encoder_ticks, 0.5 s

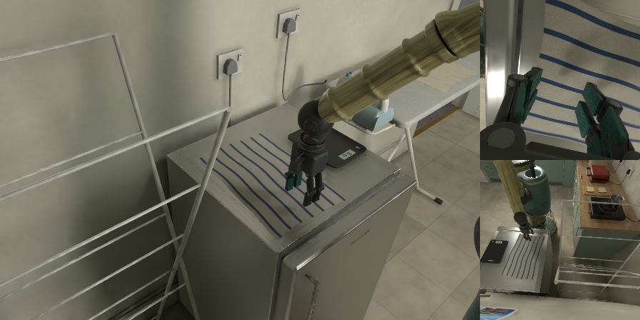R joints 170 4 -22 127 0 -41 -63, 520 -402 915, 1 0 -100, 65 -76 1, 60. Torso joints 430. Camera 642 449 1672, 5 -79 -62, -100 -9 3
3980,2095,1803,3496,2050,1583,1336,60,430

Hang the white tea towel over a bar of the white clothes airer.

3939,2112,1809,3518,2047,1648,1341,60,430
